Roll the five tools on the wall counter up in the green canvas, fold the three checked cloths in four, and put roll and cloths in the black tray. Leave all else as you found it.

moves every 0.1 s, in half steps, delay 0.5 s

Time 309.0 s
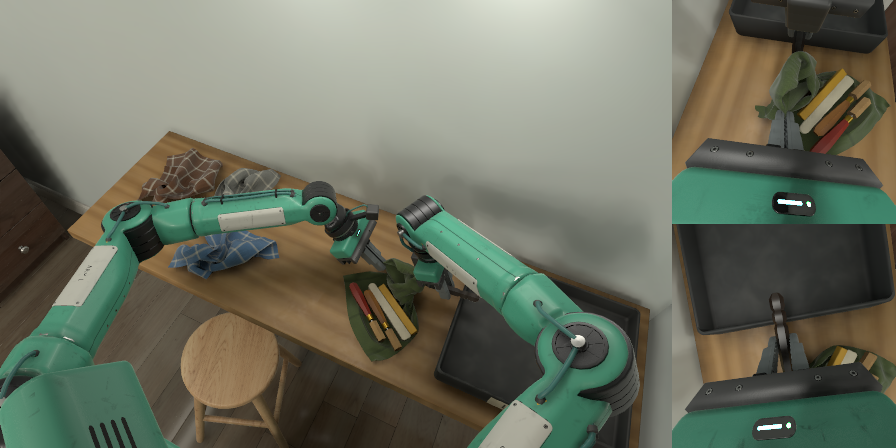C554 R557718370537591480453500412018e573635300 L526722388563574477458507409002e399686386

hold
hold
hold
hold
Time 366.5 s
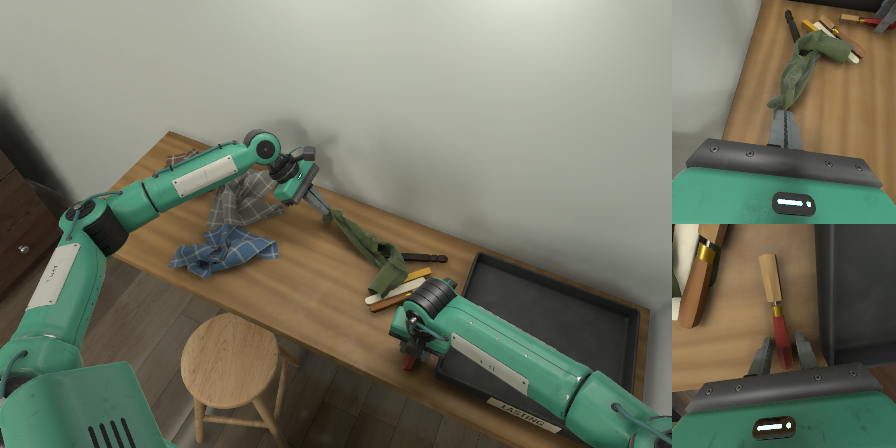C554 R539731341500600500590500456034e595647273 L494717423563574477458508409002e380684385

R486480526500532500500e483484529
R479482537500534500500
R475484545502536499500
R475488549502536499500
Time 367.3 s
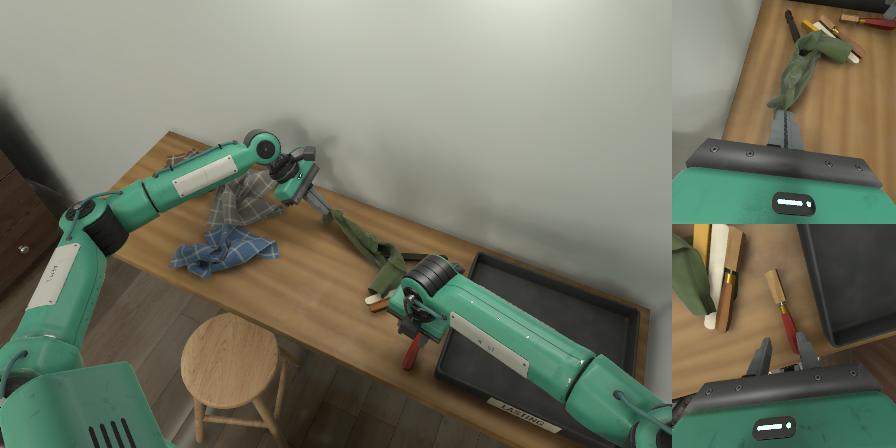C554 R536720347500600500579500438037e592640276 L494717423563574477458508409002e380683385

R485510537503532501500
R488512532502526499500e476504534
R490510525500520500500
R493506517500514500500
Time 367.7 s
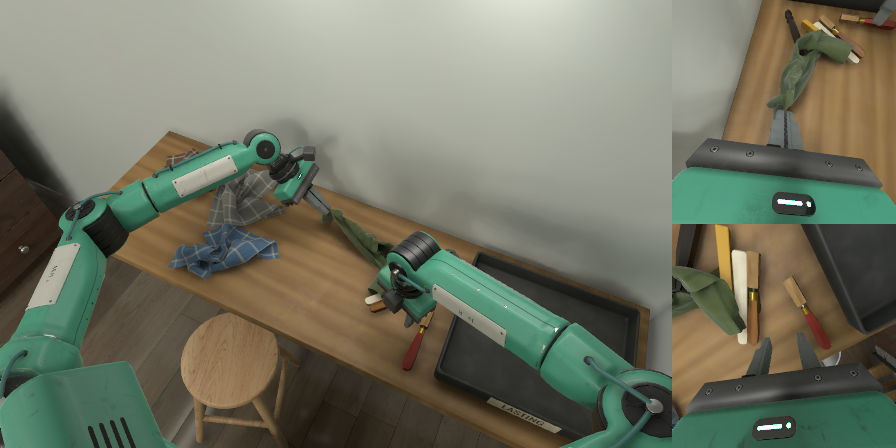C554 R530718358500600499558499418037e585640288 L494717423563574477458508409002e380684385

R496504506
R500500500502502499500
hold
hold
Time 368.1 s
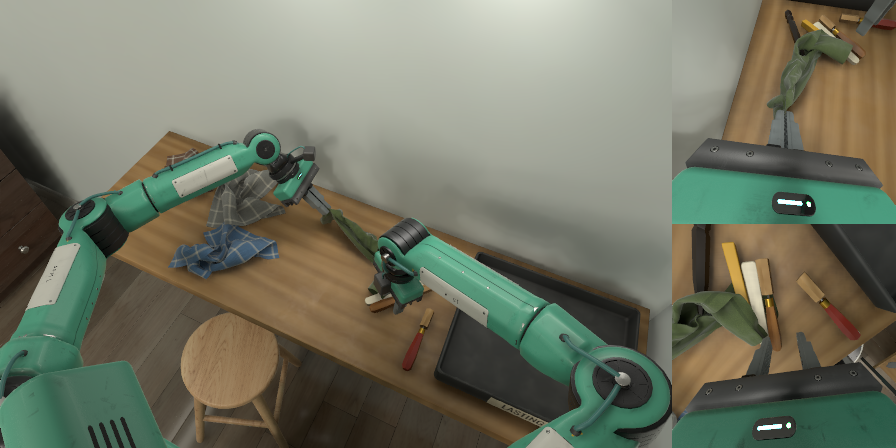C554 R527720366500600500539500408037e581640294 L494717423563574477458508409002e380683385

hold
R499498498
R495500498500500500497
R483504495500500500497
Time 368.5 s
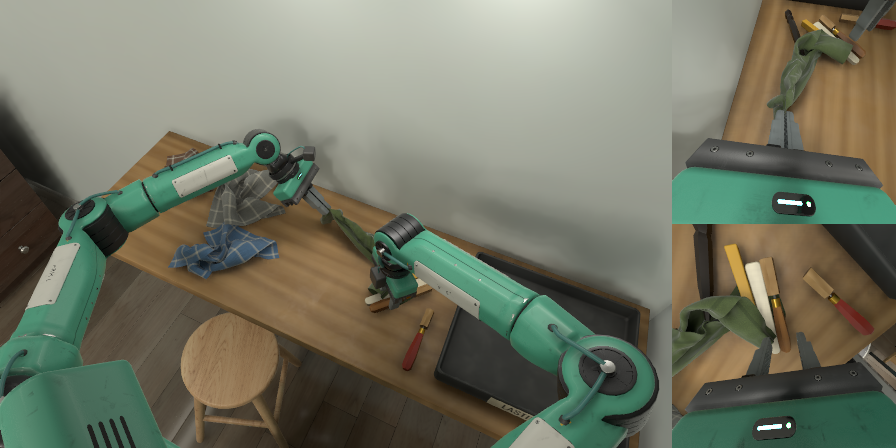C554 R527721368500600500535500406037e580641295 L494717423563574477458508409002e380683385

R476510493500498500500
R472516493500496500500
R479522495
R488526496
R499520496
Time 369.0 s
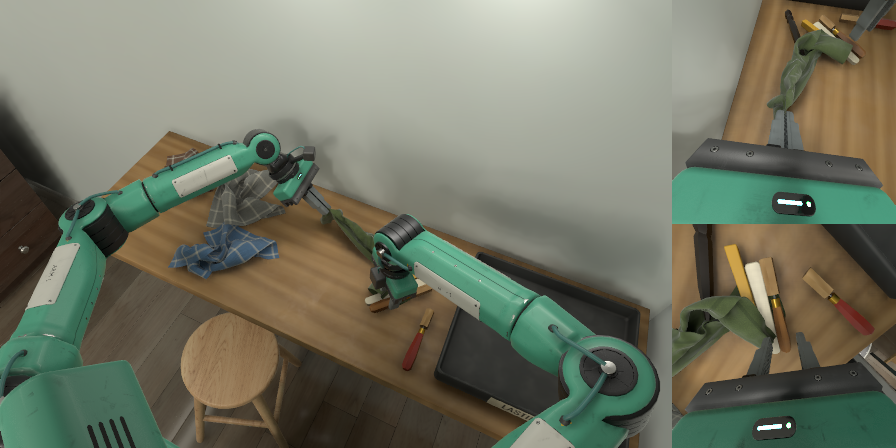C554 R526722368500600500535500406034e580641296 L494717423563574477458508409002e380683385

R502512493
R504504488
R505500479
R507498478
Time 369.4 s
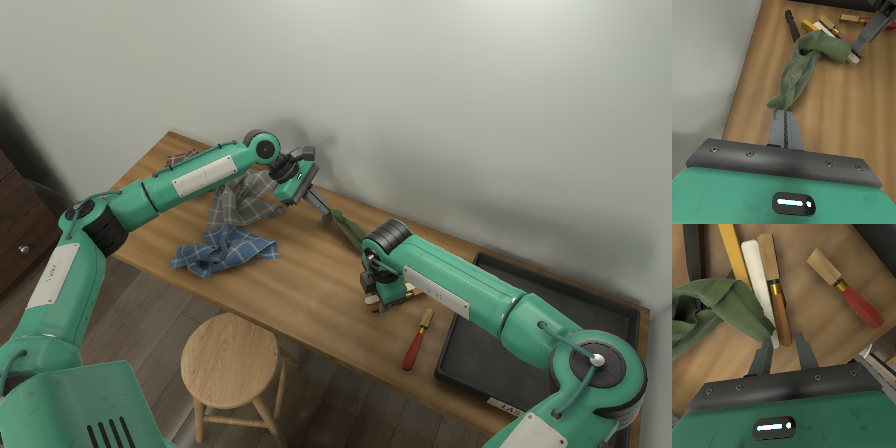C554 R521725367500600500536500407034e578642298 L494717423563574477458508409002e380683385

R507500483
R503504490
R502508495
R501510497
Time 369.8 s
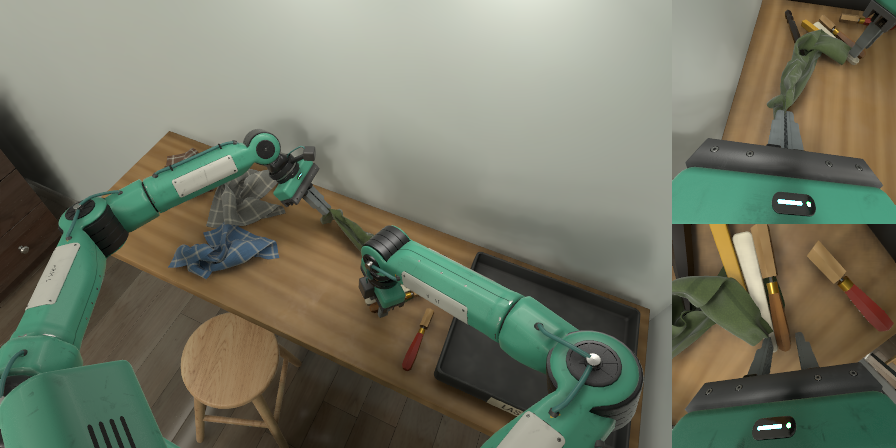C554 R522728366500600500536500407034e579644297 L494717423563574477458508409002e380683385

R499510498
R499512498
hold
hold
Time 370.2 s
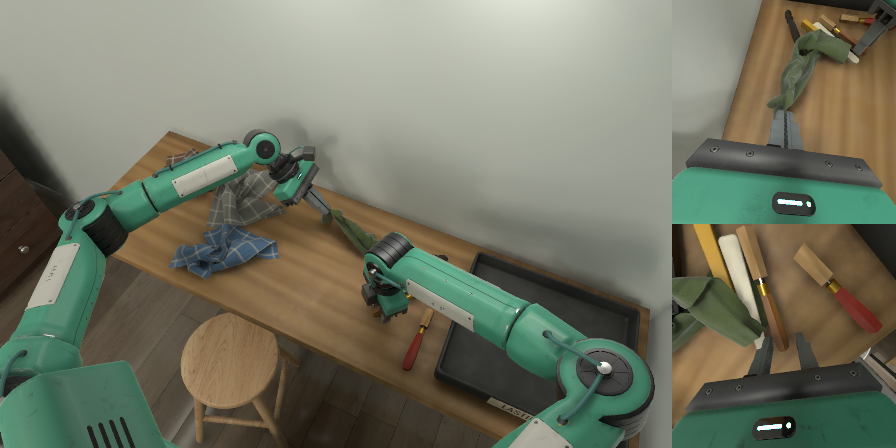C554 R523729363500600500536500407034e581644296 L494717423563574477458508409002e380683385

hold
hold
hold
R501498497500500500495
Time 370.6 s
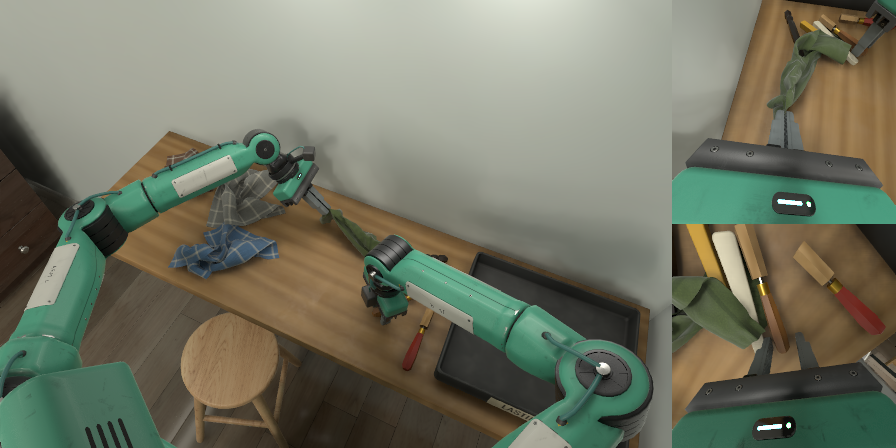C554 R523730363500600500536500407034e581645296 L494717423563574477458508409002e380683385

hold
R501498497500500500495
R499498498
R499498498500500500495
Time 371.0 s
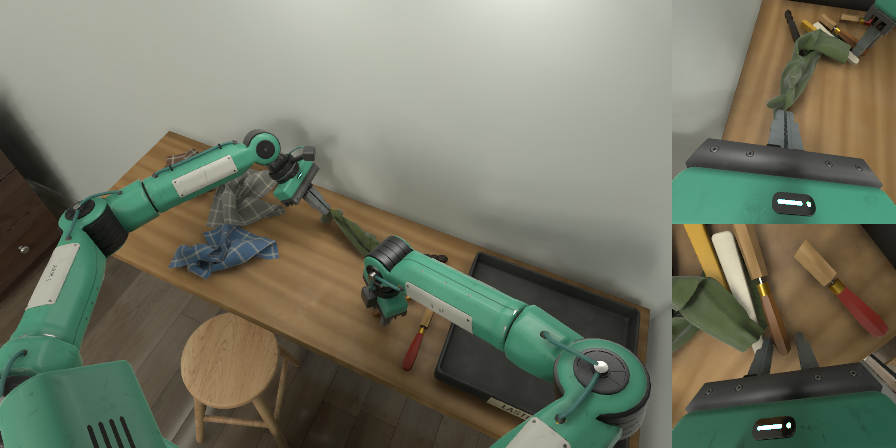C554 R523731363500600500536500407034e581645296 L494717423563574477458508409002e380683385

hold
R499498498500500500495
hold
R499498498502500499495
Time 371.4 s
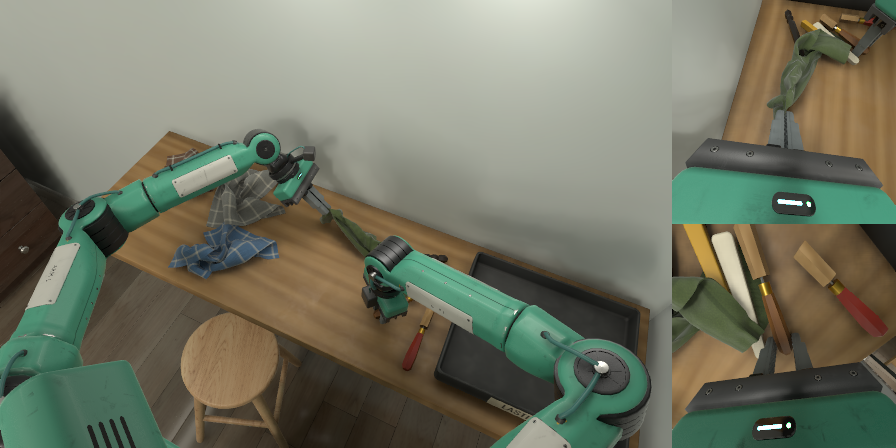C554 R523731363500600500536500407024e581645296 L494717423563574477458508409002e380683385

hold
R501498497500500500500
hold
hold
R500492489500494500500
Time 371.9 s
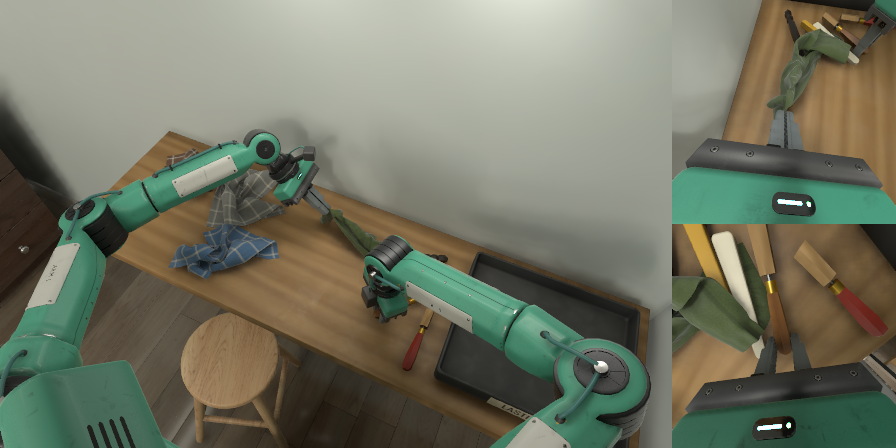C554 R523731363500600500536500407022e581645296 L494717423563574477458508409002e380683385

R502486480500488500500
R505486471500480500500e509488484
R505490465500472500500
R506492462500468500500
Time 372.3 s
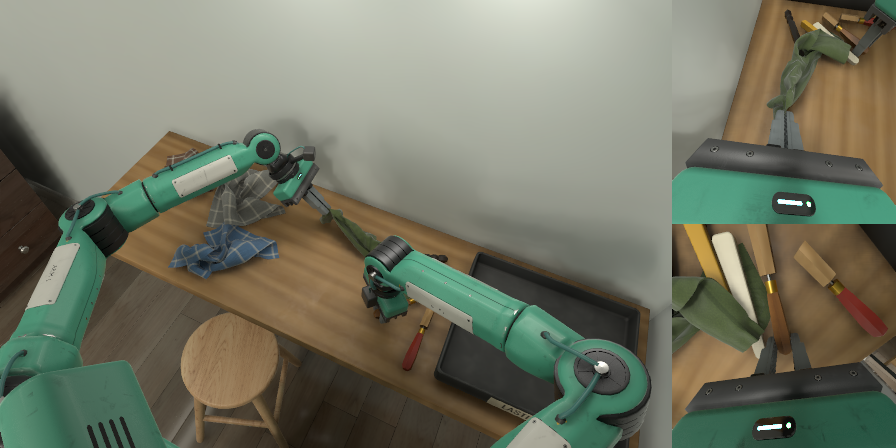C554 R523731363500600500536500407021e581645296 L494717423563574477458508409002e380683385

R506496462500466500500
R505498465500464500500
R503498465500464500500
R503498467500466500500
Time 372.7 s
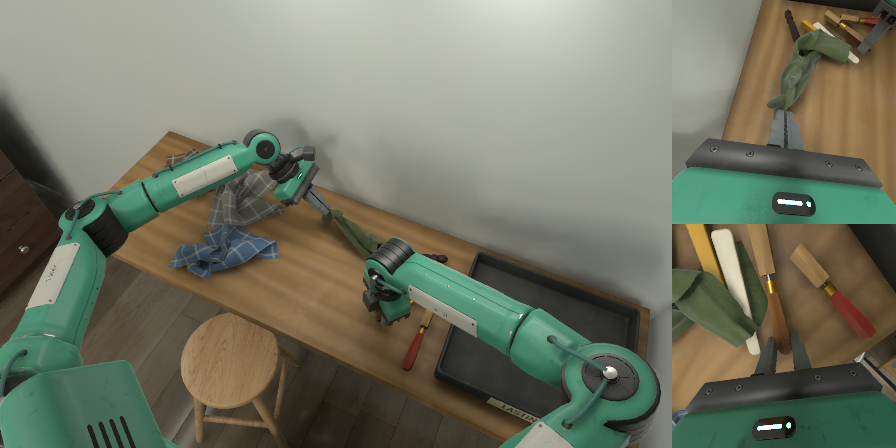C554 R524729359500600500546500411021e583643292 L494717423563574477458508409002e380684385

R505498466500466500500
R503500467500466500500
R503502467500466500500
R501506474497472499500
